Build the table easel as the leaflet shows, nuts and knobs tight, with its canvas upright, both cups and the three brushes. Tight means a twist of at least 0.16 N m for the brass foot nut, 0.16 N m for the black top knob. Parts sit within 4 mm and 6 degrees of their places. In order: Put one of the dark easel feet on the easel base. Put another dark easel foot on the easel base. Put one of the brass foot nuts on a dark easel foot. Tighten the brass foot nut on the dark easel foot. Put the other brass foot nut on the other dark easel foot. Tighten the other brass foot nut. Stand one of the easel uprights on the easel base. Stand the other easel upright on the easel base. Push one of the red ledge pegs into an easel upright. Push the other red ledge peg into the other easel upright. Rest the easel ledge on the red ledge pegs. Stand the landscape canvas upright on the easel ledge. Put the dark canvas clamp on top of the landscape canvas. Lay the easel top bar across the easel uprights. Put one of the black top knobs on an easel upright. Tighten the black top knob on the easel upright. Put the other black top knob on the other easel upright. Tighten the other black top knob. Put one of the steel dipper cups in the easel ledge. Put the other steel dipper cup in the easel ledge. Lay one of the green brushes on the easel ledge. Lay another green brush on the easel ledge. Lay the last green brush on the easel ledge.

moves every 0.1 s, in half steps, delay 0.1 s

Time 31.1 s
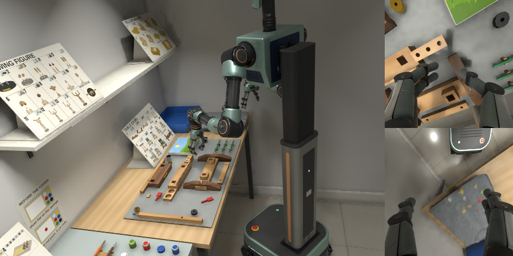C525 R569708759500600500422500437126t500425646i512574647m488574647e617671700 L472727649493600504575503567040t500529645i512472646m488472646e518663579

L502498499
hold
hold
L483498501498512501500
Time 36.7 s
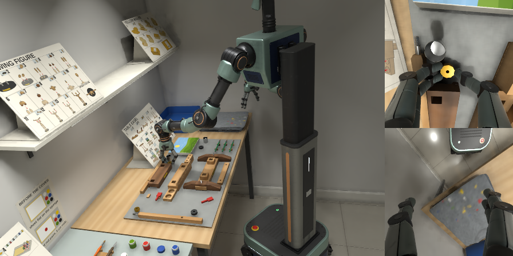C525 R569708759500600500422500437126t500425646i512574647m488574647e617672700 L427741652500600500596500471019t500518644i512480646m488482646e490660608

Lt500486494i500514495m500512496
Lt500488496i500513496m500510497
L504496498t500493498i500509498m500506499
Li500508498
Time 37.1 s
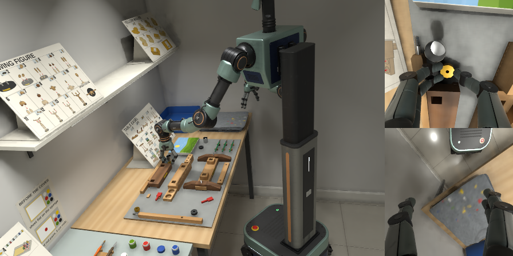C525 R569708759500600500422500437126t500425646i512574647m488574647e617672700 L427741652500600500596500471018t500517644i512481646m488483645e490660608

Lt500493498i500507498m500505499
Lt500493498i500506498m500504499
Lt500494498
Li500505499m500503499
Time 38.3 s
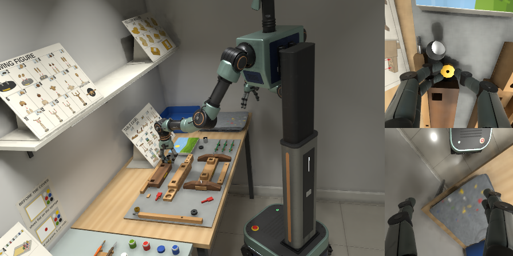C525 R569708759500600500422500437126t500425646i512574647m488574647e617672700 L428736652500600501596501471019t500518645i512481646m488482646e490660604

L551446491500512500500m500504499
L579462490500518500500t500493498i500506498
L593478488500522500500t500492497i500507498m500506498
L602488489499524498500t500491497i500508498
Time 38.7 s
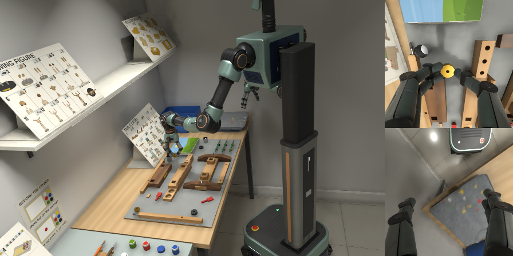C525 R569708759500600500422500437126t500425646i512574647m488574647e617672700 L442728650499600501592501460019t500518645i512481646m488483646e496660591

L602488489499524498500
L599490488499524498500
L599490488500524500500t500492498
L601490487502524499500
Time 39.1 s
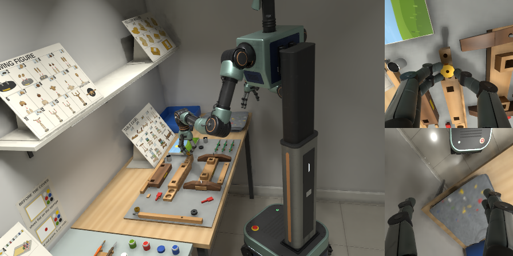C525 R569708759500600500422500437126t500425646i512574647m488574647e617672700 L460726648499600500584501446018t500518645i512481646m488483646e504661584

L604488488501524497500t500493498i500507498m500505499
L601488487499522498500
L595492487500522500500t500494498i500506498m500504499
L579504490500518500500t500495498m500503499
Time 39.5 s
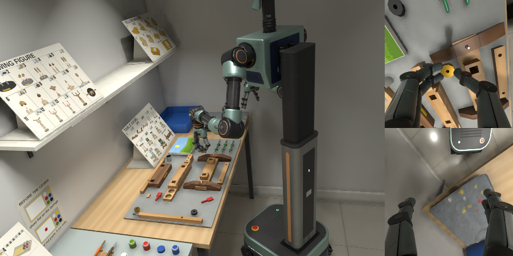C525 R569708759500600500422500437126t500425646i512574647m488574647e617672700 L484724645499600501572501431019t500518645i512481646m488483646e524663576

L554514494500512500500i500505498
L527512497499506498500t500496498
L510504498i500504499m500502499
hold
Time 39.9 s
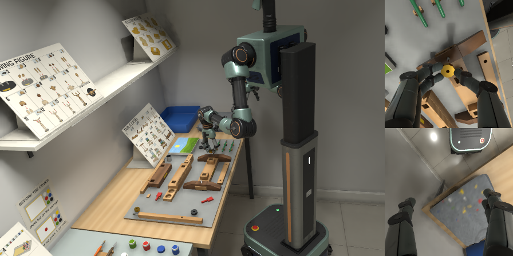C525 R569708759500600500422500437126t500425646i512574647m488574647e617672700 L491726645500600501568501427019t500518645i512481646m488483646e532664576

Lt500494498i500505499m500503499
Lt500493498i500507498m500505499
Lt500492498
hold
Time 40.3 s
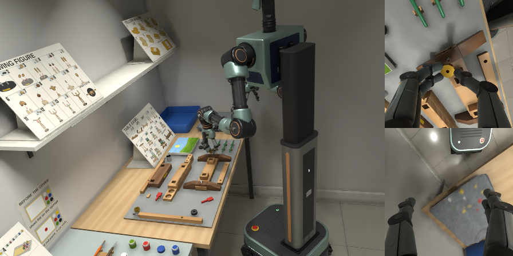C525 R569708759500600500422500437126t500425646i512574647m488574647e617672700 L491726645500600501568500427019t500518645i512481646m488483646e532664576

Lt500493498
Lt500494498
Lt500495498i500505499m500503499
Lt500496498
hold
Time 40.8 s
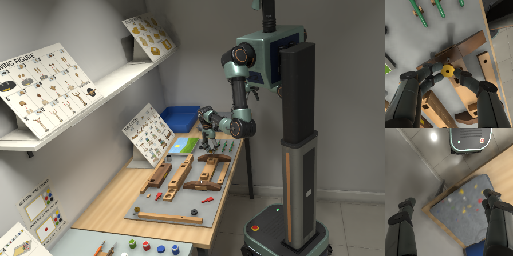C525 R569708759500600500422500437126t500425646i512574647m488574647e617672700 L491726645500600501568500427019t500518645i512481646m488483646e532664576

L508500503499500503500t500496499m500502499
L516502513
L519502514499500503500m500503499
Lt500495498
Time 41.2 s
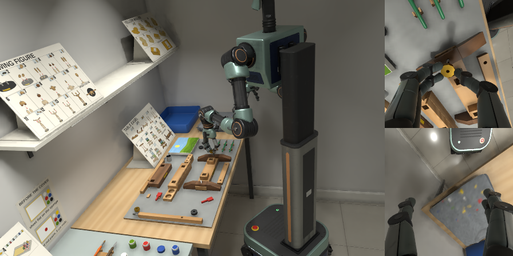C525 R569708759500600500422500437126t500425646i512574647m488574647e617672700 L493727646499600500568501427020t500518645i512481647m488483646e538666580

L504498500
Li500504499m500502500
hold
Lm500503499
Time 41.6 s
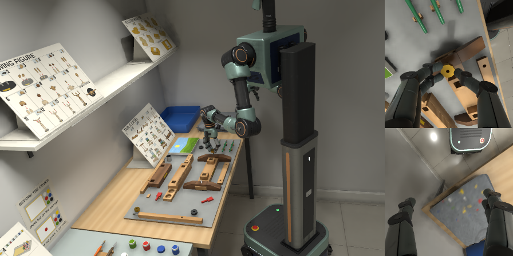C525 R569708759500600500422500437126t500425646i512574647m488574647e617672700 L494727647499600500568501427019t500518645i512481647m488483646e538666581

hold
hold
hold
hold
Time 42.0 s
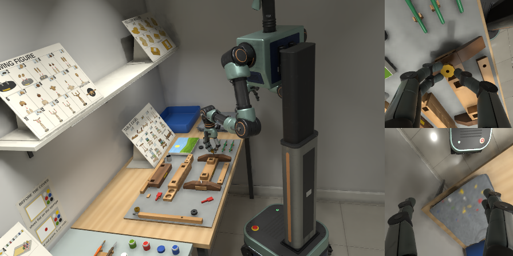C525 R569708759500600500422500437126t500425646i512574647m488574647e617672700 L494727647499600500568501427019t500518645i512481647m488483646e538666581

L499500498
hold
L502500499
hold
hold
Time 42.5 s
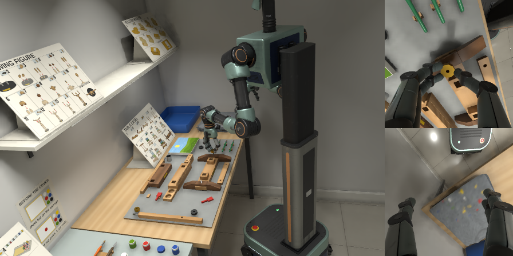C525 R569708759500600500422500437126t500425646i512574647m488574647e617672700 L493727647499600500568501427019t500518645i512481647m488483646e538666581

hold
L501504497
L501508497
L502510499
L502510499
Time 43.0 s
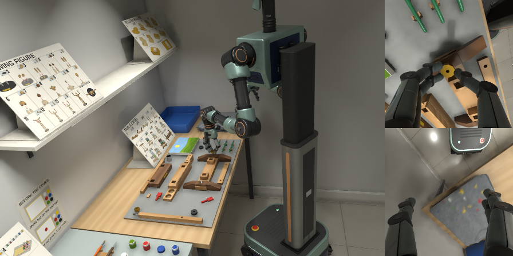C525 R569708759500600500422500437126t500425646i512574647m488574647e617672700 L493728647499600500568501427019t500518645i512481647m488483646e539666581

L502496499i500506498
hold
hold
hold
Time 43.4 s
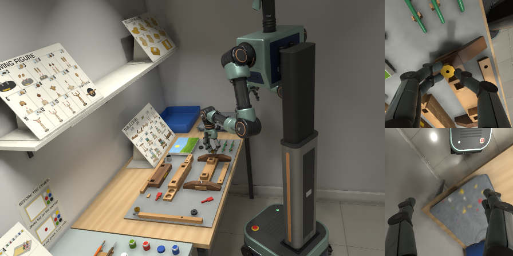C525 R569708759500600500422500437126t500425646i512574647m488574647e617672700 L493728647499600500568501427019t500518645i512481647m488483646e539666581

hold
hold
L502500499500502500500t500495499m500503499
L503500501500506500500
L503500501500510500500t500494498
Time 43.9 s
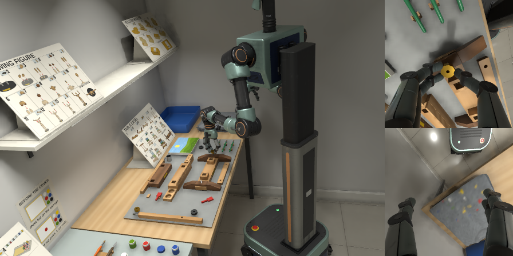C525 R569708759500600500422500437126t500425646i512574647m488574647e617672700 L494729647499600500567501426019t500518645i512481646m488483646e539666581

hold
L504498498
L503498497t500496498i500505498
Lt500496499
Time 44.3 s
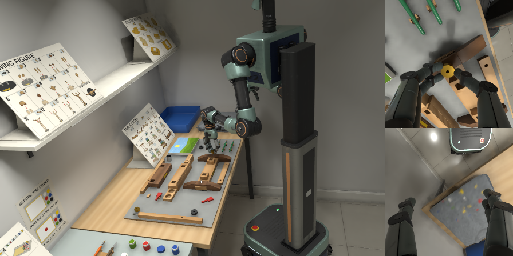C525 R569708759500600500422500437126t500425646i512574647m488574647e617672700 L494729647499600500565501424019t500518645i512481647m488483646e539666581

L500498496m500502500
L500498496500498500500t500494498i500506498m500503499
L498500496500488500500
L499500498500482500500
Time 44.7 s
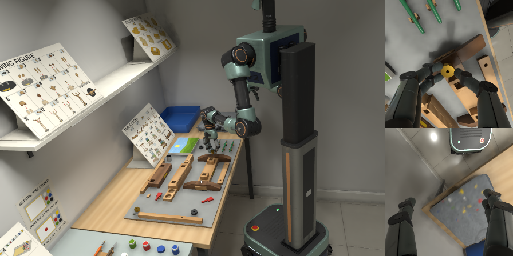C525 R569708759500600500422500437126t500425646i512574647m488574647e617672700 L494729646499600500566501425019t500518645i512481646m488483646e539666580

hold
L498498501500496500500
hold
L501498502
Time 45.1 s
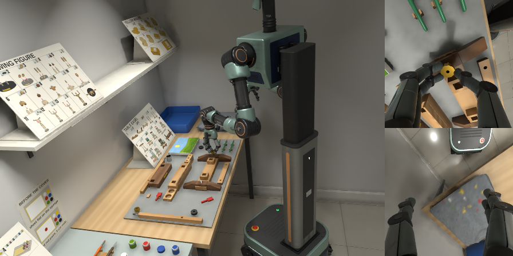C525 R569708759500600500422500437126t500425646i512574647m488574647e617672700 L493729647499600500571501430019t500518645i512481646m488483646e538666581

hold
L503500501
L502500499500506500500
L503498497500508500500
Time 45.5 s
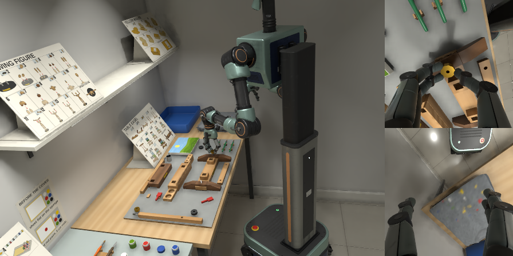C525 R569708759500600500422500437126t500425646i512574647m488574647e617672700 L493729647499600500571500430019t500518645i512481646m488483646e538666581

L503498497500506500500
hold
hold
hold
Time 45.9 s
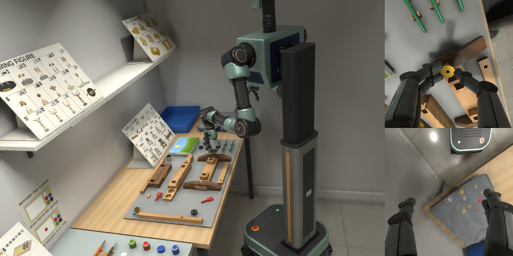C525 R569708759500600500422500437126t500425646i512574647m488574647e617672700 L493729647499600500568500427019t500518645i512481646m488483646e538666581

L502504499
L502508499
L502510499
L502510499
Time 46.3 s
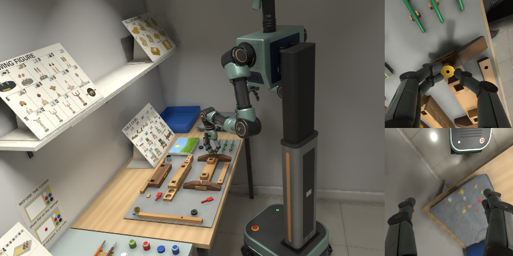C525 R569708759500600500422500437126t500425646i512574647m488574647e617672700 L494730647499600500568500427019t500518645i512481646m488483646e539666581

L502510499
L502510499
L502498499
Lm500503499
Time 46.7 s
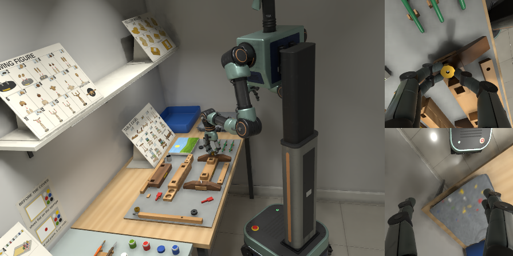C525 R569708759500600500422500437126t500425646i512574647m488574647e617672700 L494732647499600500568500427019t500518645i512481646m488483646e539666582

hold
hold
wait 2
L501498497500508500500
L499498498499542498500
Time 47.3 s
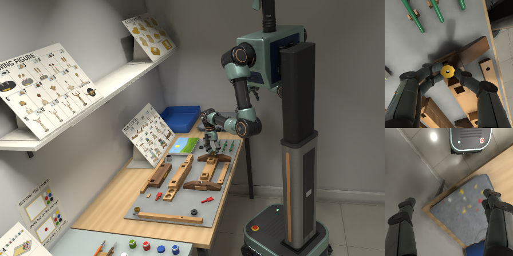C525 R569708759500600500422500437126t500425646i512574647m488574647e617672700 L494732647499600500568500427019t500518645i512481646m488483646e539666582

L499498498499580498500
L500498500502600499500
L500498500502606499500
L500498500500604500500
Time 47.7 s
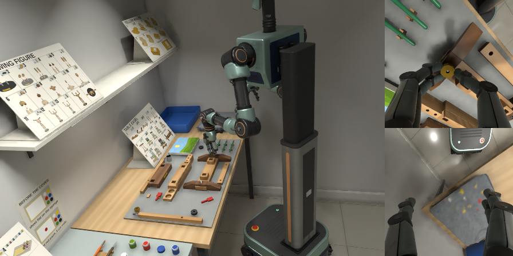C525 R569708759500600500422500437126t500425646i512574647m488574647e617672700 L493732647500600500526500403019t500518645i512481646m488483646e538666582

L501498502500606500500
L503498501500606500500
L503498501500606500500
L503498501500606500500
